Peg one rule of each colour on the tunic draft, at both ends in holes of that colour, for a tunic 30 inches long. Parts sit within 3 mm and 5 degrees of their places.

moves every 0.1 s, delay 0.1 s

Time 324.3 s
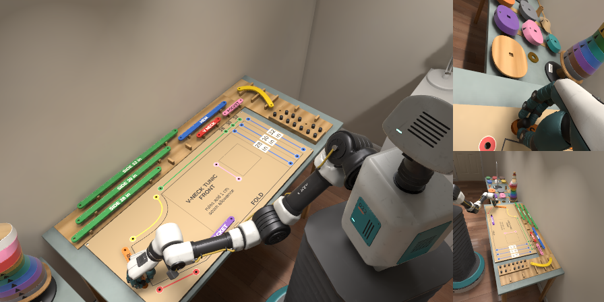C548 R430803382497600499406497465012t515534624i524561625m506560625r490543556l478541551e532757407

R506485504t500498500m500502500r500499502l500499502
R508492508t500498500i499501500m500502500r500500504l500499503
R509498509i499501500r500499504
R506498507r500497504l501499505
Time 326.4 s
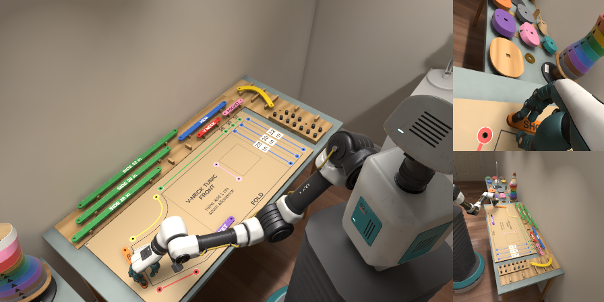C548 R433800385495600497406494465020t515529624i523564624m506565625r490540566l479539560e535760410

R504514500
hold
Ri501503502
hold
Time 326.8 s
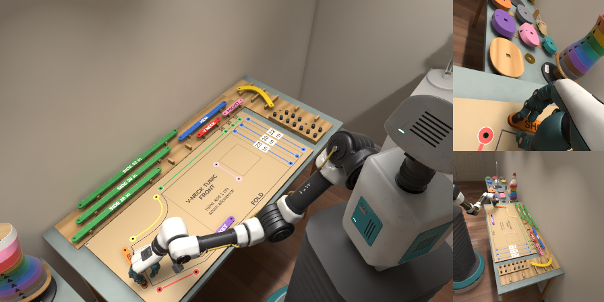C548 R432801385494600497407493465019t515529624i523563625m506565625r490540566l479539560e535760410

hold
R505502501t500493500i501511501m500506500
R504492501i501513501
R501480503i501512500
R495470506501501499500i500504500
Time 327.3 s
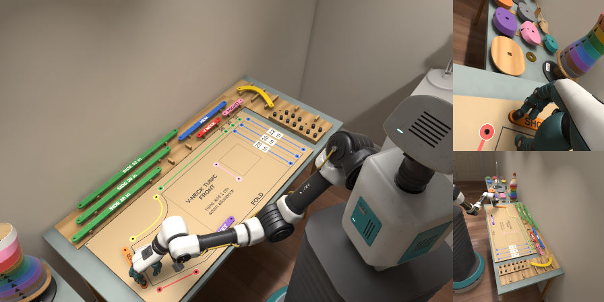C548 R433800385496600498406496465033t514524624i524573626m506570625r490540566l479539560e535760410

R491473513501506500500i499497499
R487482519500512500500
R483492524500517500500i500496499
R480496527500518500500i500498500
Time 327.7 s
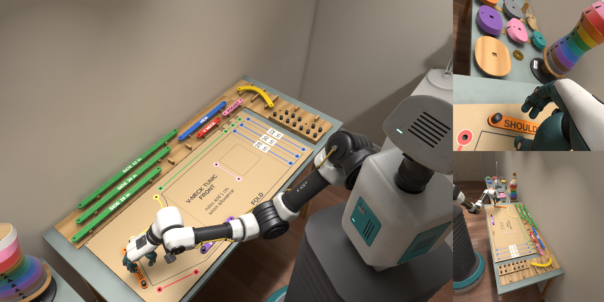C548 R430791390496600498404496472034t514522624i524573625m506570625r490540566l479539560e532758411

R480498528501519500500
R481498527500518500500
R482498524500517500500
R484498522500515500500
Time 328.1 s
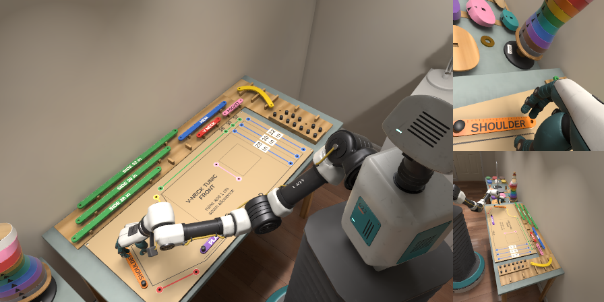C548 R420791402497600499400497500033t514522624i524571625m506570625r490540566l479539560e526754413

R488498516501512500500
R492498512501508501500
hold
R500498502
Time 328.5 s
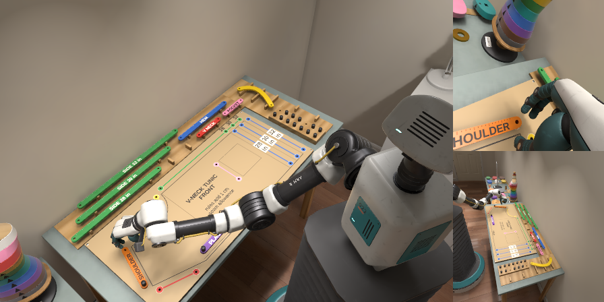C548 R415791408497600500401497515033t514522624i524571625m506570625r490540566l479539560e521749414

R502498500500501500500
hold
R501498499500500500500
R501498499 B500499499
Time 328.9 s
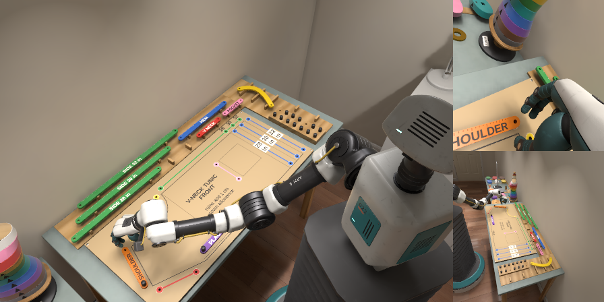C548 R415791409497600500401497516033t514522624i524571625m506570625r490540566l479539560e521749414

R501498499 B498495495
B496489489
B494482482
B492476476
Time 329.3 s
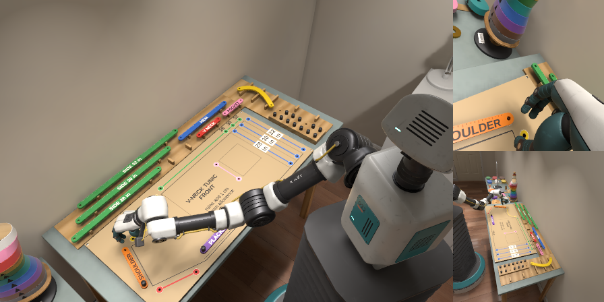C548 R416791415497600500402497518033t514522624i524571625m506570625r490540566l479539560e521749417

B490471472
B488467467
B486463463
B485460460
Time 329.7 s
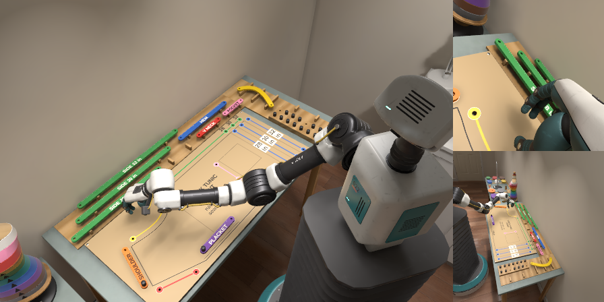C548 R419791446497600500404497526033t514522624i524571625m506570625r490540566l479539560e524749436

B484458457
B483456454
B482454453
B482453454
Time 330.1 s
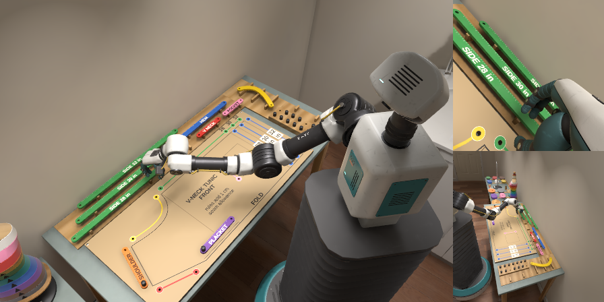C548 R430791488497600501408497539033t514522624i524571625m506570625r490540566l479539560e532749464

B483454454
B483455454
B484458456
B485461460
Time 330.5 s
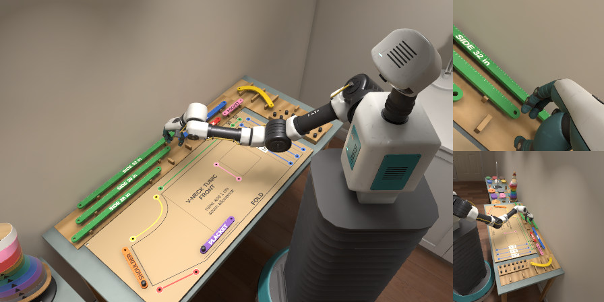C548 R446791530497600501414497551033t514522624i524571625m506570625r490540566l479539560e545749493

B487464464
B488467468
B490473472
B492478478
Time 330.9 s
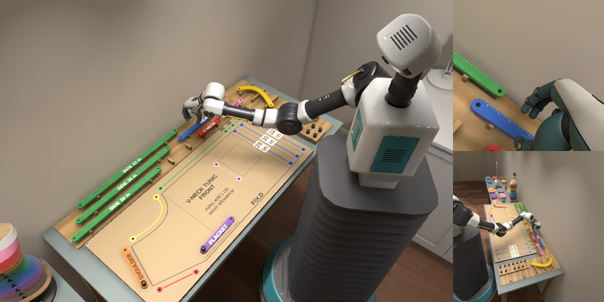C548 R463791561497600501420497559033t514522624i524571625m506570625r490540566l479539560e557749515

B494483483
B496489489
hold
hold
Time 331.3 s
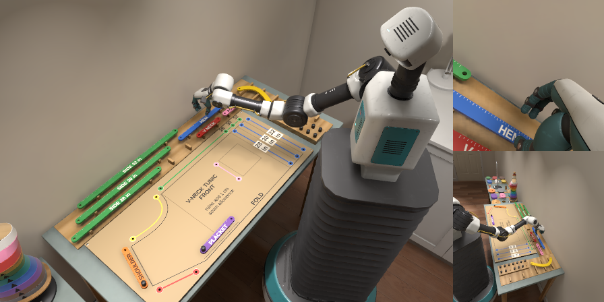C548 R471791574497600502422497563033t514522624i524571625m506570625r490540566l479539560e564749525

hold
hold
hold
hold
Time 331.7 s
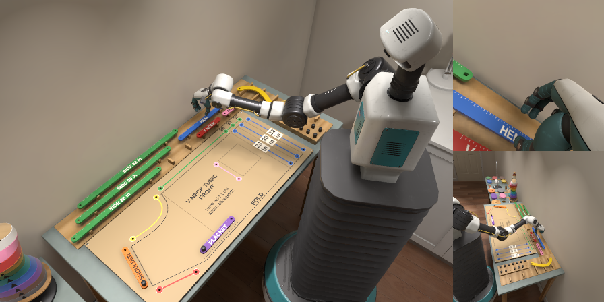C548 R470791573497600502422497563033t514522624i524571625m506570625r490540566l479539560e564749525

hold
hold
hold
R501507499
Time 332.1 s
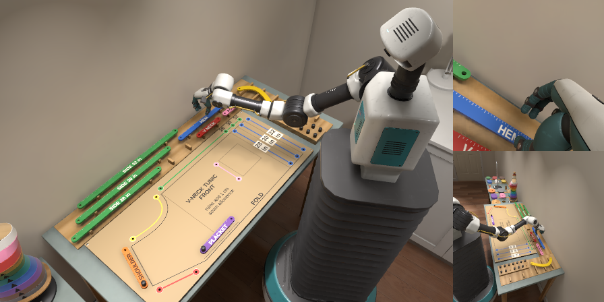C548 R471791573497600502422497563033t514522624i524571625m506570625r490540566l479539560e564749525

R502516500
R503524500
R502525500
R502523499
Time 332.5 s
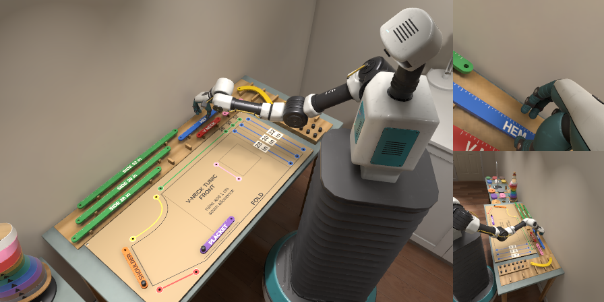C548 R471798574497600502422497563033t514522624i524571625m506570625r490540566l479539560e565749525

R501517499501501500500
R501508498
R500502498
hold
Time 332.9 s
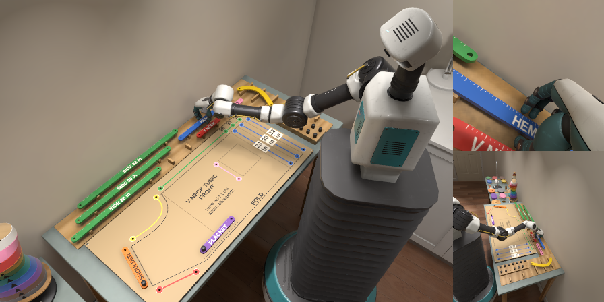C548 R471805574497600502423496564033t514522624i524571625m506570625r490540566l479539560e564749524

R501498499
hold
Rt501504501i500495500m500496501
hold
Ri500495500m500495500
Rt500505500i500495500m500494500
